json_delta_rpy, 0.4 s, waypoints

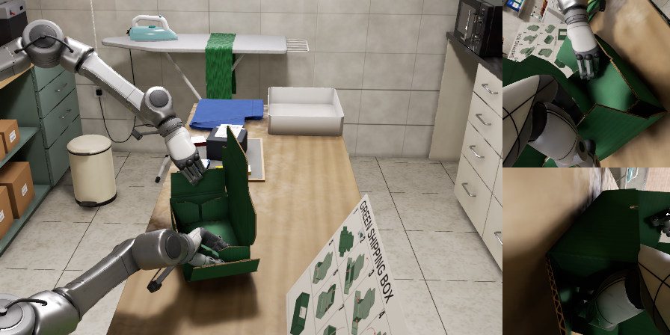R 816 -114 22, 80 0 -60, 0 100 0, 0, tips 17 44 134, 23 58 136, 6 55 134, -11 54 130. L 786 115 119, 42 5 -91, -12 99 0, 0, tips 17 -33 121, 21 -47 120, 7 -49 68, -11 -46 60. Base. Camera 626 -1158 792, 21 87 -44, 97 -23 1

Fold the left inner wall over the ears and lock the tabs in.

{"right": {"position": {"x": 2.0, "y": 0.2, "z": -10.2}, "rotation": {"roll": 0.1, "pitch": -0.9, "yaw": 0.0}, "grip": 0.01, "thumb": {"thumb_x": 3.9, "thumb_y": 33.4, "thumb_z": -17.8}, "index": {"index_x": -3.0, "index_y": -21.0, "index_z": -10.0}, "middle": {"middle_x": -0.2, "middle_y": -8.4, "middle_z": -4.3}, "ring": {"ring_x": -0.8, "ring_y": -1.3, "ring_z": -0.6}}, "left": {"position": {"x": 0.3, "y": -24.7, "z": 2.0}, "rotation": {"roll": -0.1, "pitch": 0.2, "yaw": 0.0}, "thumb": {"thumb_x": 1.8, "thumb_y": -21.6, "thumb_z": -8.2}, "index": {"index_x": 3.8, "index_y": 17.3, "index_z": -14.2}, "middle": {"middle_x": -0.1, "middle_y": 1.4, "middle_z": 1.4}}, "base": {"forward": -0.2, "left": -0.3, "turn_left": 0.0}}
